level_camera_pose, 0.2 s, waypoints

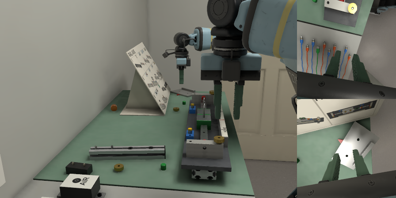R 159 335 1447, 0 100 0, 13 0 99, 29. L 157 201 566, 0 100 0, 98 0 -18, 26. Base. Camera 1268, -1 28 96, 100 3 0
R540584612500600500513500599029 L539550392500600500598500482026 B500500500

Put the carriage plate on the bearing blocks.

R540584612500600500516500599029
